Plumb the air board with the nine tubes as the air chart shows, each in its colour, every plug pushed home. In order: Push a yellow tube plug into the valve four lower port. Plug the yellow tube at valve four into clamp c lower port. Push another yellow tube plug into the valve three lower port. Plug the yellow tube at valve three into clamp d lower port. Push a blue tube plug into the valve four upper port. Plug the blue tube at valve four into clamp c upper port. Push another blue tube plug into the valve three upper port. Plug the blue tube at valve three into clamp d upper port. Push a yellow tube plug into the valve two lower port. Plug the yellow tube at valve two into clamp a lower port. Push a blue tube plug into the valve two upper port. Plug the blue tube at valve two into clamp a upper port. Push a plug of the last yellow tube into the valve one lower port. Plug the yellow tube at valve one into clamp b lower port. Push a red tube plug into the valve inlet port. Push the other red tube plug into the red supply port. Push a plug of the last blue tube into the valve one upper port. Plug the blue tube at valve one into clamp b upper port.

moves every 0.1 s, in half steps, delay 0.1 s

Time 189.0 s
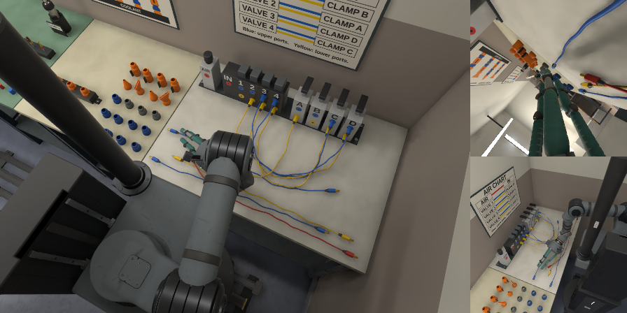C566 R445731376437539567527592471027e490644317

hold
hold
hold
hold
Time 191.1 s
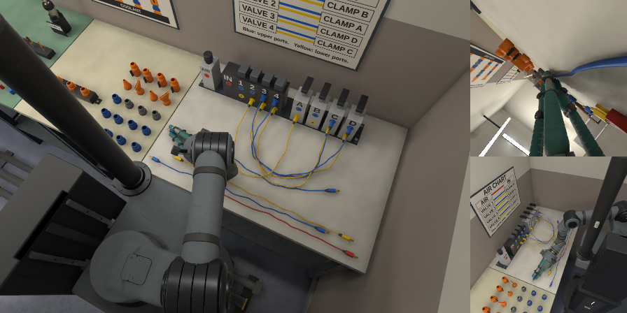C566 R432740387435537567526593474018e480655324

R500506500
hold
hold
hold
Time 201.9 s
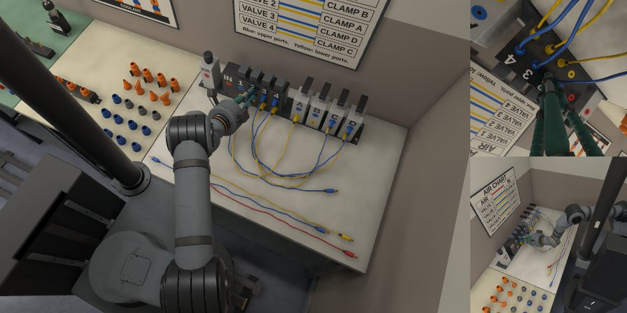C566 R501720410545540579480591465015e470638325

R500500496
R499500494
hold
hold
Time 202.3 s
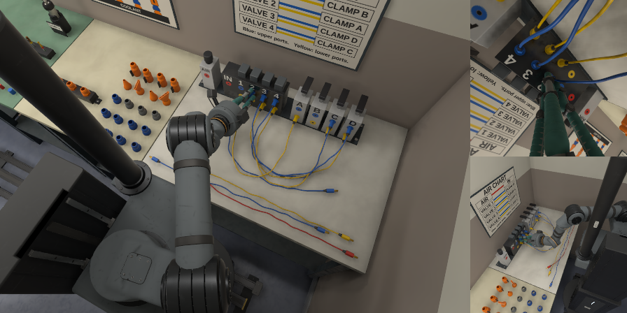C566 R501721410545539580480592466015e470638324

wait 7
R500500496500500500514
R502500496500500500512
R502500498
hold
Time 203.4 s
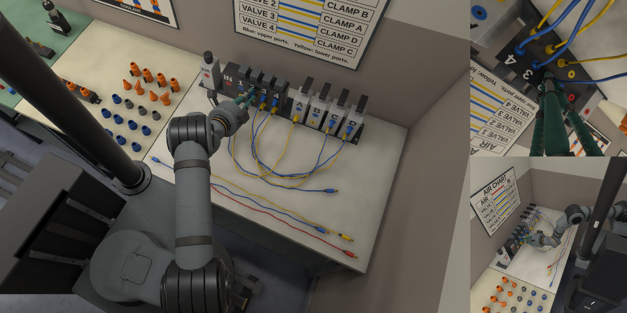C566 R501720409545539580481592466019e470638324

hold
hold
hold
hold
R495486492500502500500
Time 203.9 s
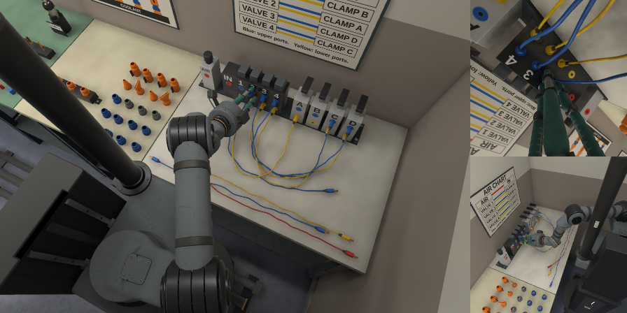C566 R501720409545539580480592466027e470638324

R490470481500506500500
R495456460500514500500
R507454445500524500500
R527472439498530500500
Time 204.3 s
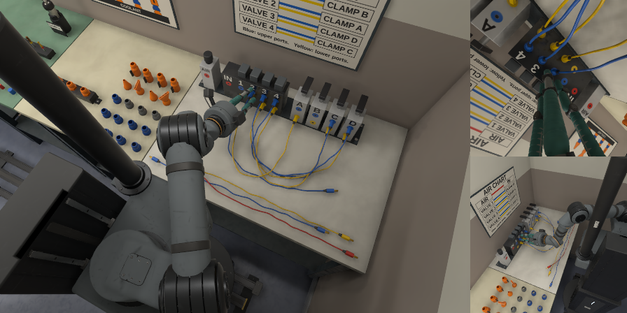C566 R500713403551539577478592468027e467633322

R543494438498534500500
R553506437500538500500
R555508435500538500500
R552508431500538500500
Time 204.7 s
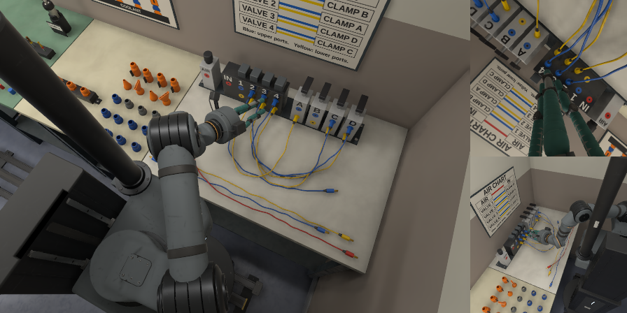C566 R510712390568540562470592474027e464629319

R550508427500538500500
R548510426498538500500
R547512422498538500500
R547514420500538500500
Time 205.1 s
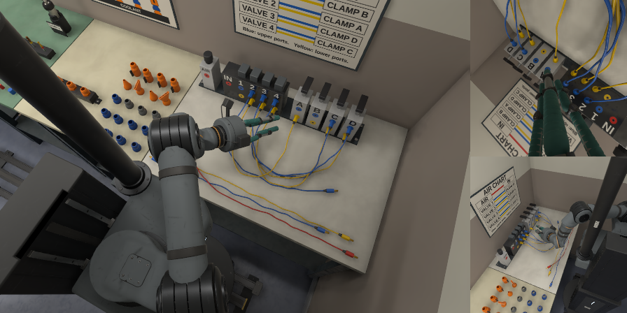C566 R520714375581541541463591482027e464630319

R547516418500538500500
R549518417498538502500
R549518419498536500500
R549520421500536500500
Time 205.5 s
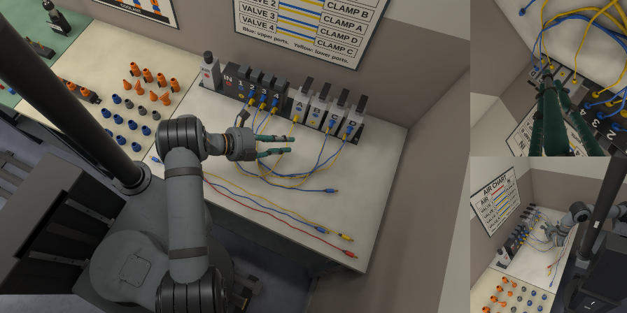C566 R531717357589542518459591493027e467632319

R549522421500536500500
R550526423498536500500
R548530428498536500500
R543542442500530502500
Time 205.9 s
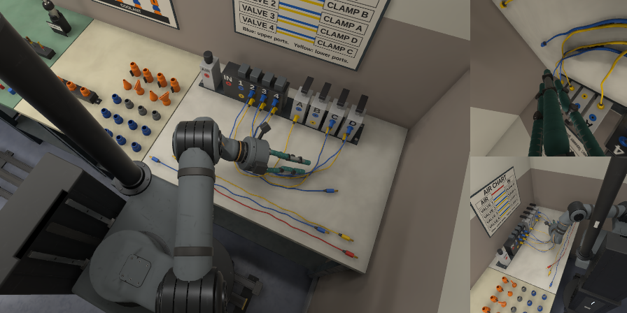C566 R542722341591542493458591503027e474637320

R536552457500524502500
R526548476500516500500
R515538491500510500500
R506520499
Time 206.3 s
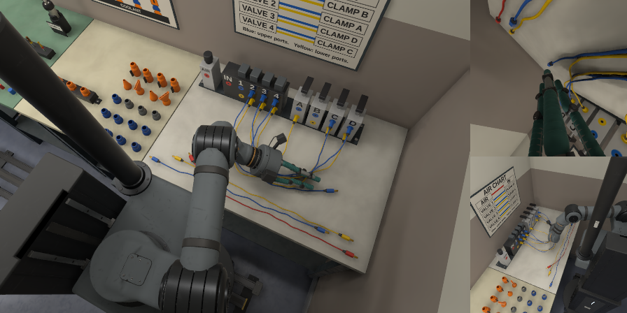C566 R549732333588542478459591510027e482647323

hold
hold
R500500498
hold
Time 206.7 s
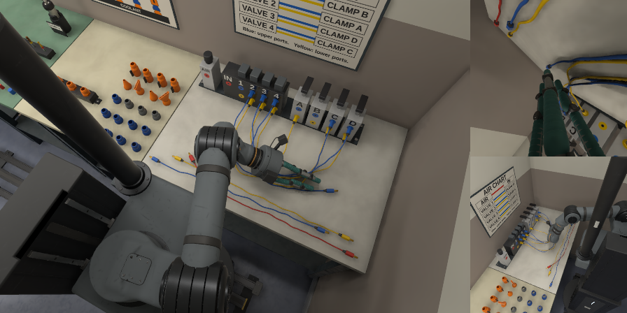C566 R550734333588543478459590511027e483649324

hold
hold
R515504493
R535506483500500498500
R550512478
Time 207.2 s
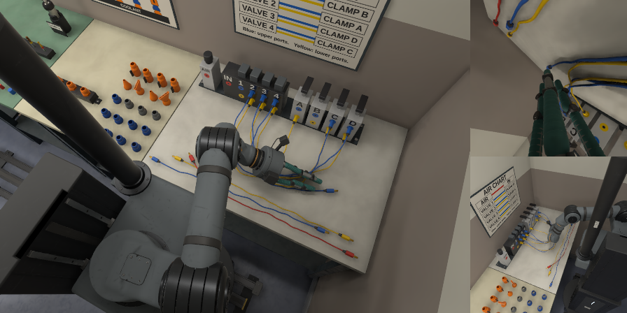C566 R552734332588542478459591510027e484649323

R555518481
R545522488
R528522496
R510516503
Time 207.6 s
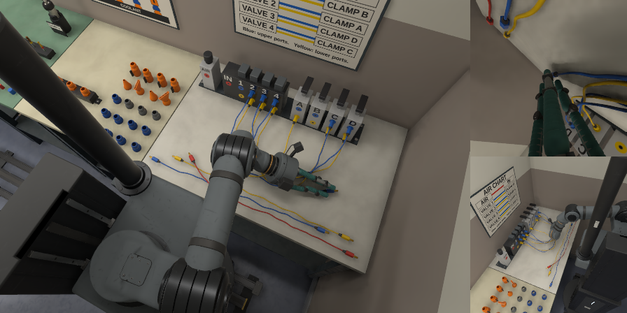C566 R562738328588542477460591511027e491653320

R502512502500500500473
R500508502
R500510500
R500508498
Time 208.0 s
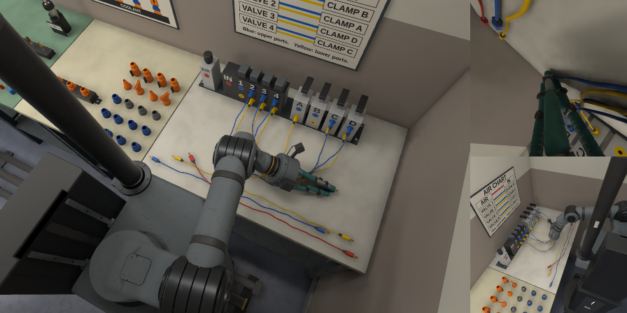C566 R563740329588541477460591510019e492656321

hold
hold
hold
hold
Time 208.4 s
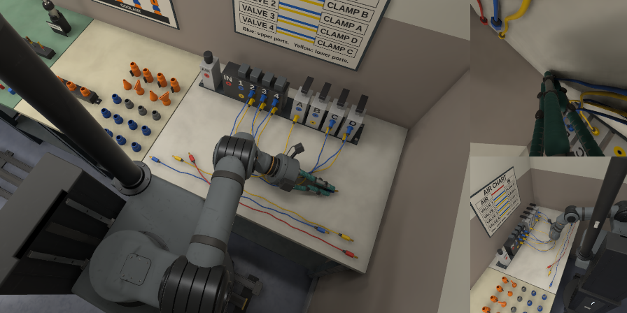C566 R563740329588541477460591510017e492657321

hold
hold
hold
hold
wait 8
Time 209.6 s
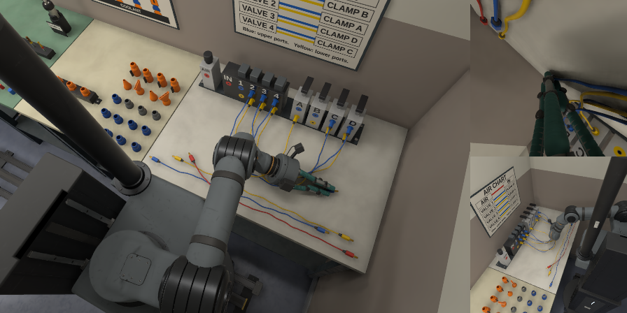C566 R563740329588541477460591510016e492657321

hold
hold
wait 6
R492486501500498502500
R484466503500494502500
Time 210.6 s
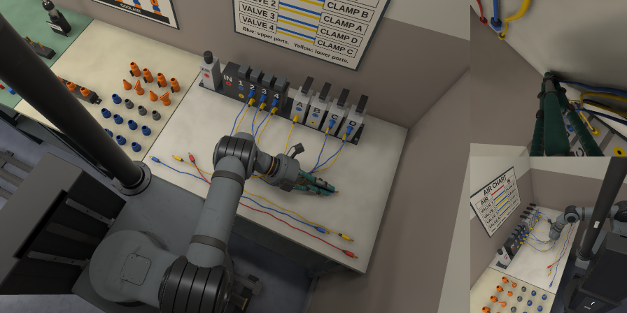C566 R563741329588541477460591510015e492657321

R475440514500488500500
R470428523500482500500
R469432537498474500500
R472444549498468500500
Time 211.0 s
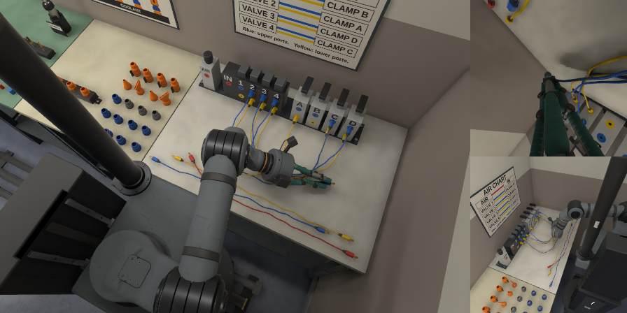C566 R557728333590542489458591506015e488644318

R473456557500464498500
R475462558500462500500
R477466560500462500500
R477470560500462500500
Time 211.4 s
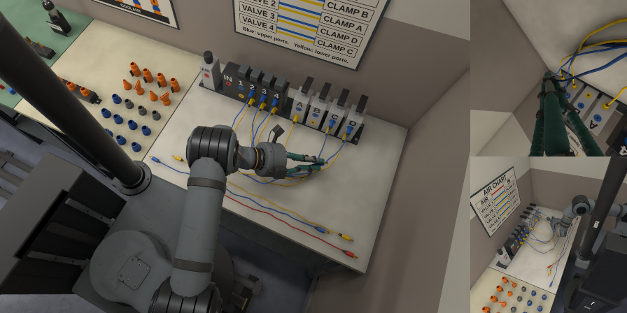C566 R551718344590542513458591494015e482633314

R480476566500462500500
R482478570500462502500
R482486570500462502500
R480490568500462502500
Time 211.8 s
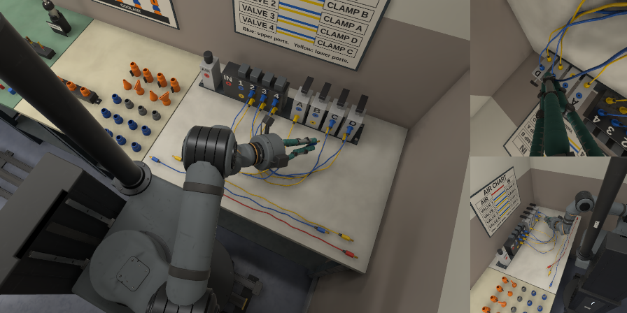C566 R546713359583542537462591482015e482627310

R477496562500460500500
R477502558500460500500
R474508552500460502500
R474510548500462502500
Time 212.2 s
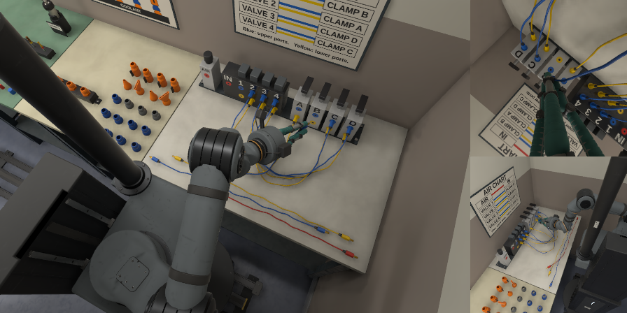C566 R541712372569543559468590471015e485626308

R475522540500464502500
R483532534500470502500
R496536528500480502500
R506532524500490500500
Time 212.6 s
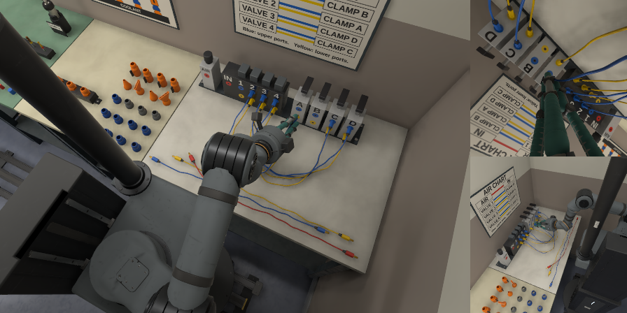C566 R536717381553543573475590465015e491629307

R507520513500496500500
hold
hold
hold
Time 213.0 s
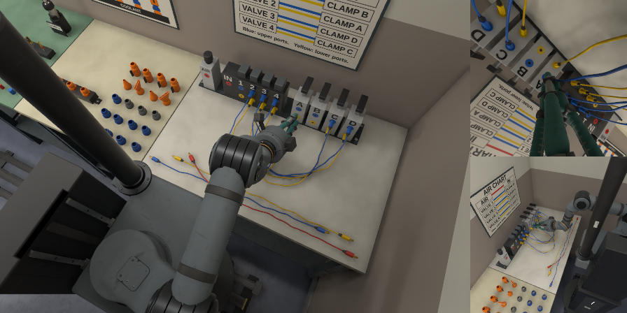C566 R537721383550543575476590464015e493633308

hold
hold
hold
hold
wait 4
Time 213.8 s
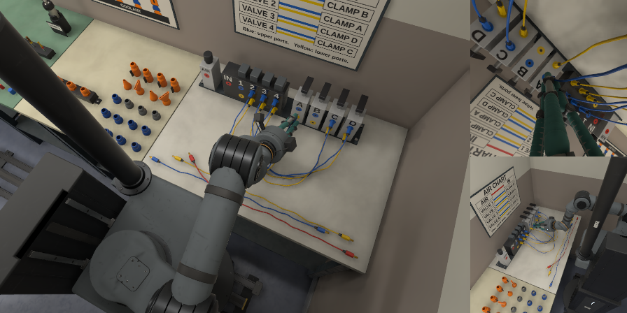C566 R537721383550543575476590464015e493633308

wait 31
R503498506502492500500
R505496510502486500500
R507498507500484500500
R507498507500488500500
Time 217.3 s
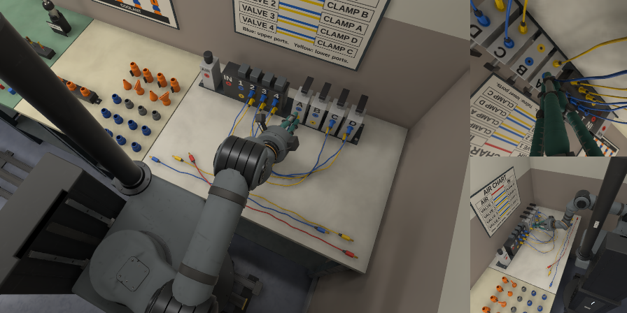C566 R537720384546543578479590463015e496634307

R505498510500492500500
R503500510500494500500
R505500510
R507500511
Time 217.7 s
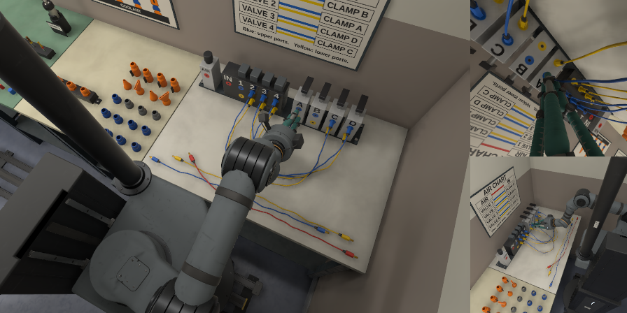C566 R539720386541543581481590462015e499634306

R507500513
R507498513
R507498515
R510498519
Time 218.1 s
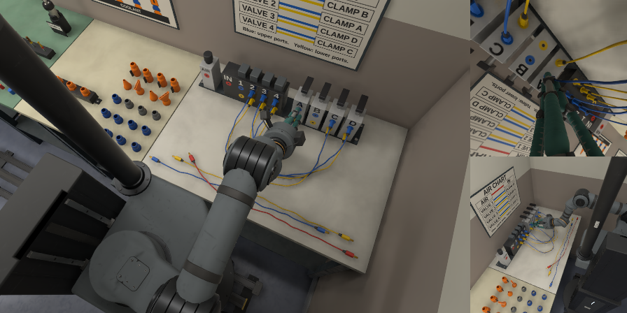C566 R540720389541543581481590461015e500634307

R510498519502500500500
R512498521
hold
R507498515
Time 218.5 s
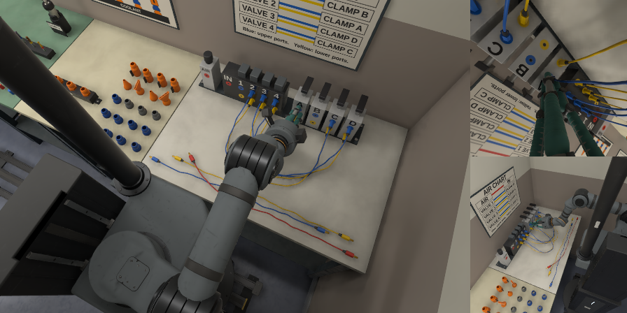C566 R541720390540544580480590461015e501634308

R505498510
R503498506
R500498500
R498500496
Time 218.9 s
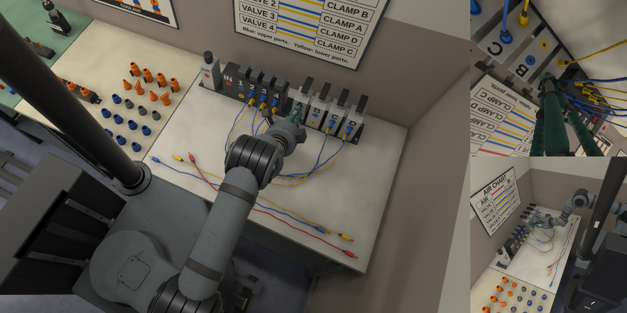C566 R541720390540543581480590461015e501634308

hold
hold
hold
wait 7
R498500498500500500514
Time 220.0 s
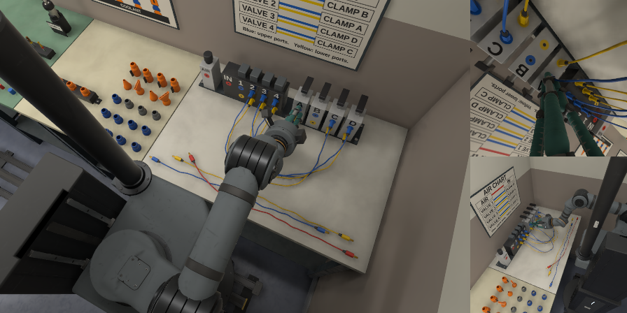C566 R540720390541543581481591462015e501635308

R500500498500500500512
hold
hold
hold
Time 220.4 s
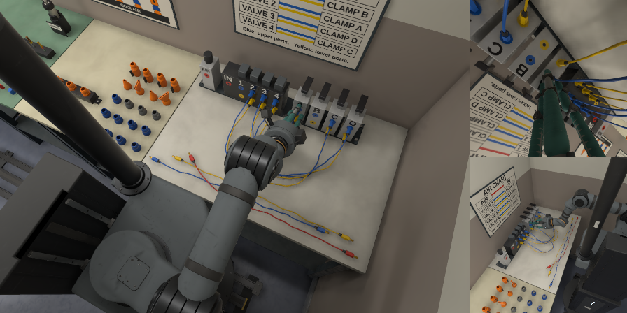C566 R540720390541543581481591462027e501635308

hold
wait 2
R495484492500498500500
R488468481500492500500
R473454472500484500500
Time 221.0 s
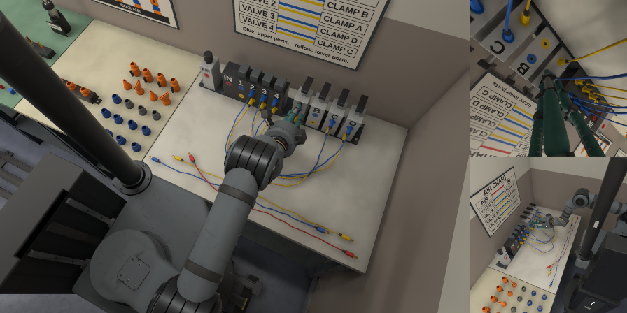C566 R540719389540542581481591462027e501634307

R459454467500476500500
R450470476500468500500
R447492489500464502500
R447506495500462502500
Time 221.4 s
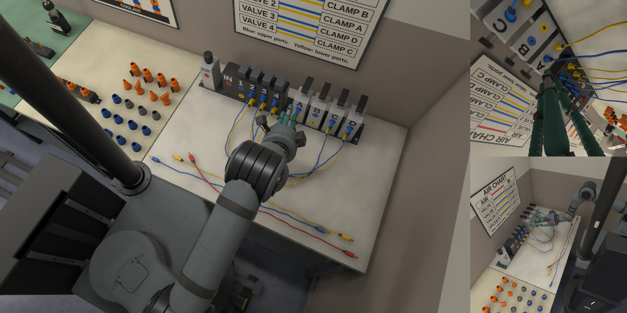C566 R531710383524542587489591459027e502624300

R445508495500462500500
R443506491500462500500
R441506487500462502500
R438506483500462502500
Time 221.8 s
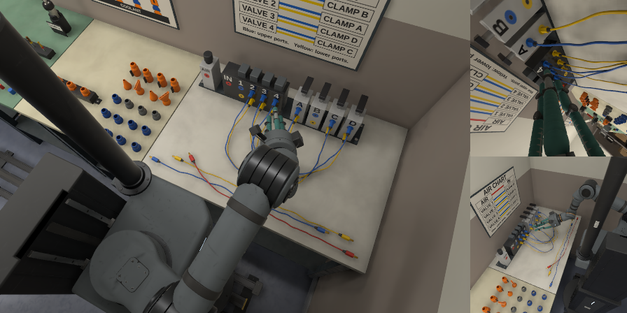C566 R520711381500542591501591458027e508625297

R438508479500462500500
R436508475500460500500
R433508472500462502500
R431510470500462502500
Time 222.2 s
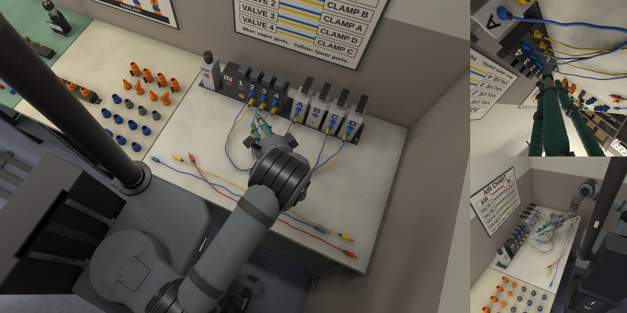C566 R506713376475542587512591460027e513626296

R429512468500462500500
R431512470498462500500
R433512470498462500500
R435512473500462500500
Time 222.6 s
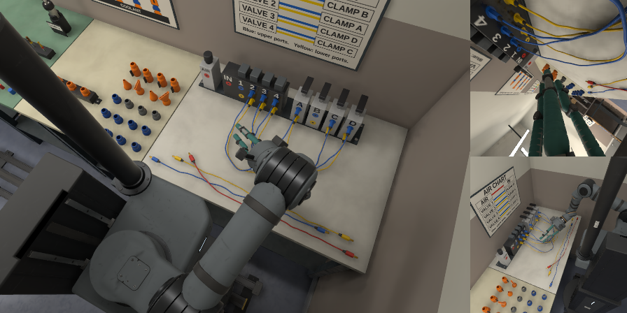C566 R493715370455542579521591463027e515627297

R434514476500462502500
R436516475500464500500
R434516476500464500500
R436516475500464500500e490518527
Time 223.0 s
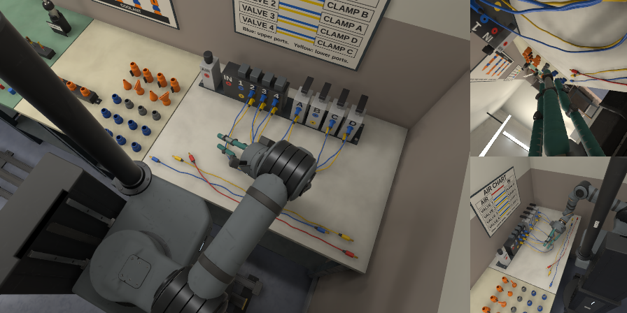C566 R478718363433542561531591472027e516630302

R436518475498464500500e487522531
R438518477500464500500e487522537
R440524479500464500500e486526541
R446538485500468500500e486538541
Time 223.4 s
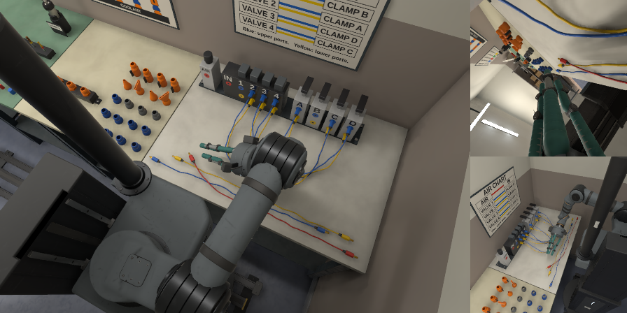C566 R464722357419542541538591481027e514635309

R455550492500472500500
R470548499500480500500
R482538502500488500500
R494520501
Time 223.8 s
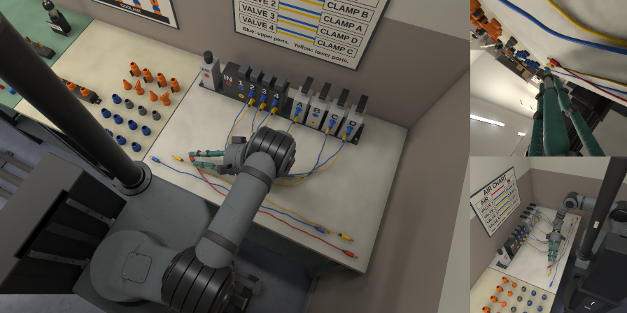C566 R456732356413542525540591488027e511645318

R500506500
hold
hold
hold
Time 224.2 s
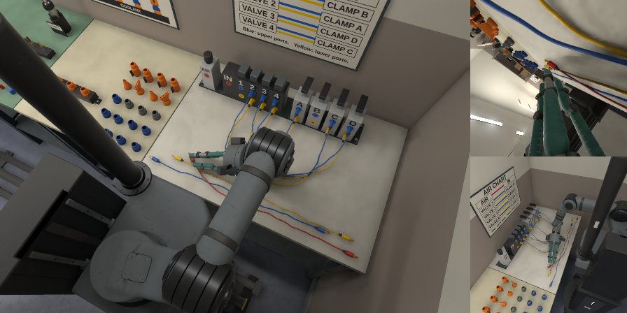C566 R455733356413542524540591489027e511647319

hold
hold
R480504504
R459508510
R439514515
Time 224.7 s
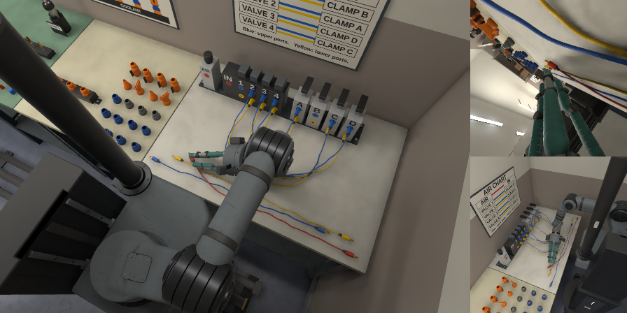C566 R454734356413542525540591489027e510647320

R433518518498500498500e450510524
R447520515e457514518
R469520511
R488516505
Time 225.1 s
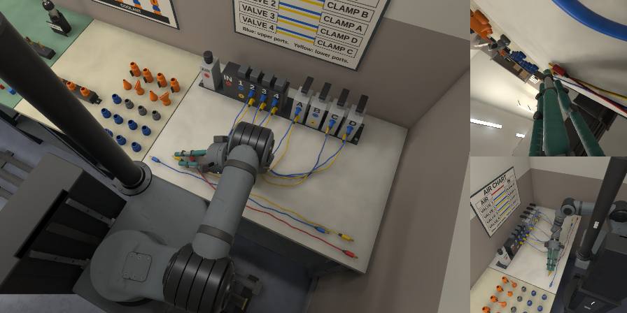C566 R441737359413543524541590488027e500649324

R498512502502500500473
R500510502
R500508500500500500500
R500506502
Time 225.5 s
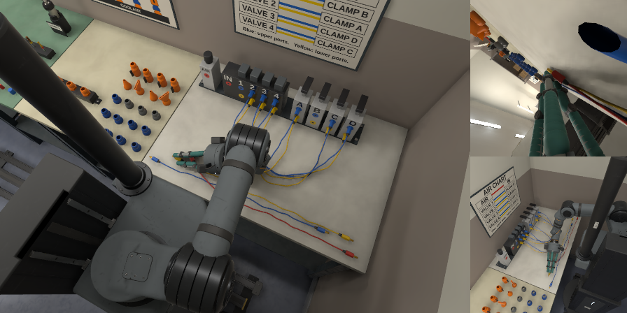C566 R439740360413542524541591489019e499652325

R500506502
hold
hold
hold
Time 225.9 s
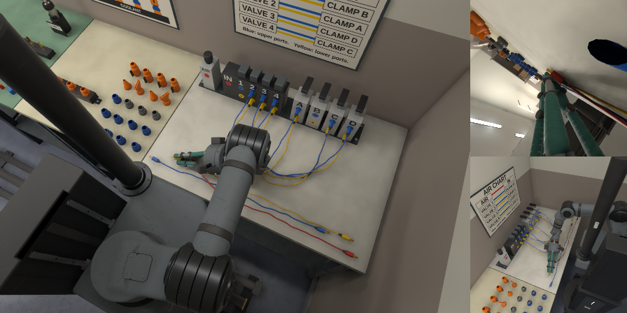C566 R439740360412542524541591489016e499653326

hold
hold
hold
hold
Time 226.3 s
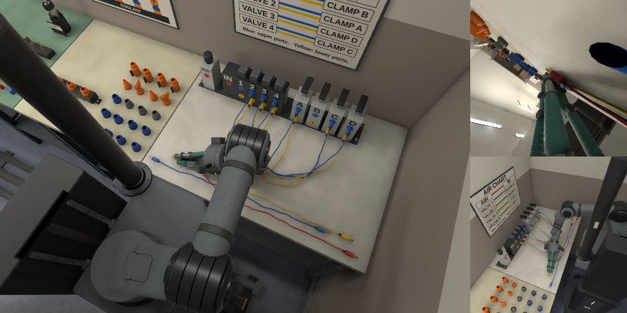C566 R439741360413542524541591489015e499653326

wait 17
R504486502500506500500
R508464503500512500500
R515442507500520500500
R519436512500526500500
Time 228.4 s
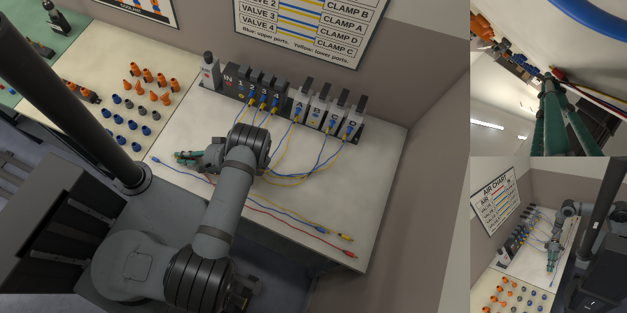C566 R440737360414543528540591487015e499649324

R524448522500532502500
R525462530502534502500e491468467
R527470534502536502500
R529472538502538502500
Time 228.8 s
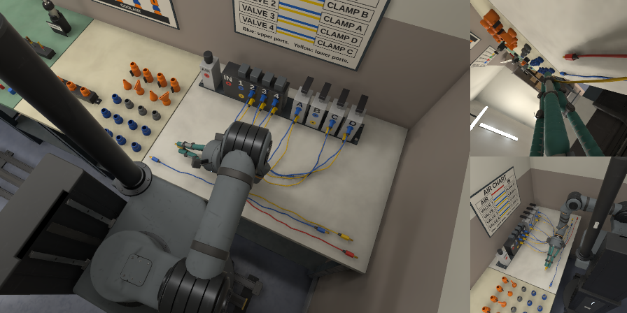C566 R445726365423543547536591478015e498637317

R534474547502538502500
R539474557500538500500
R544476562500536500500
R544476564502538500500
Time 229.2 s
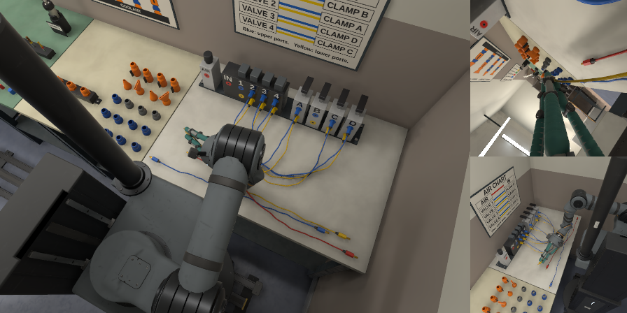C566 R452720375439542567528591469015e494631313

R546480562502538500500
R545484558502538500500
R545488556502538500500
R545492552502538500500
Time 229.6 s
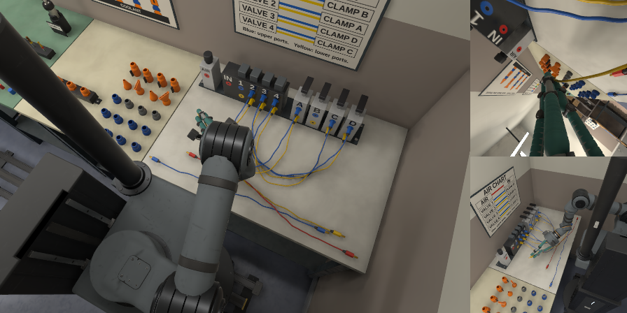C566 R461715388459541581519591464015e489628313

R544498546500540500500
R544504540500540500500
R543510536502538498500
R543516532502538498500
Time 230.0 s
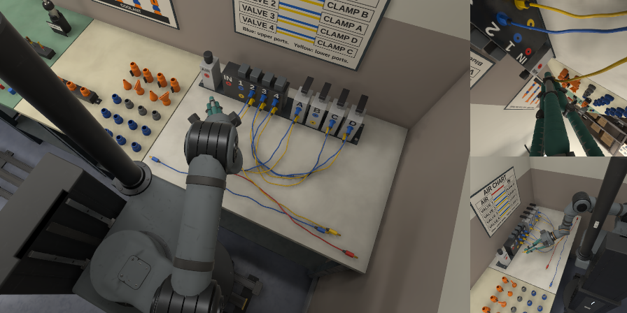C566 R471715399484541590507591460015e481628314

R540524527502538500500e458534504
R540530521500538500500
R537532513500540500500
R533536509502538500500
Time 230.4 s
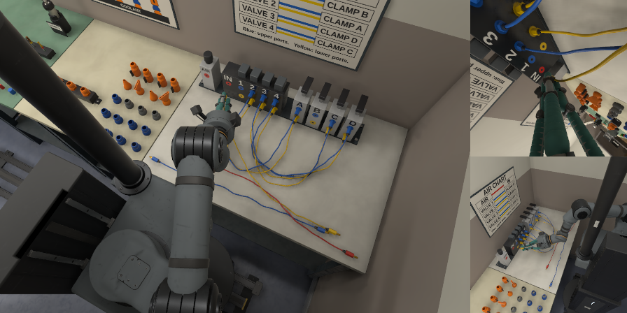C566 R480719405509540591496592460015e474635316

R529542506502536498500
R522548500500530498500
R514544505500520500500
R511536511500512500500
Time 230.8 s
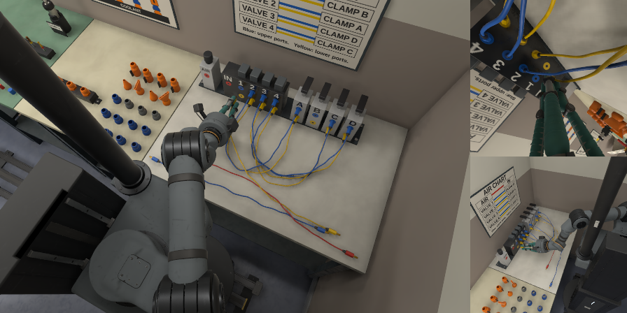C566 R487728406532539586487592463015e466645319

R507522509500506500500
hold
hold
hold
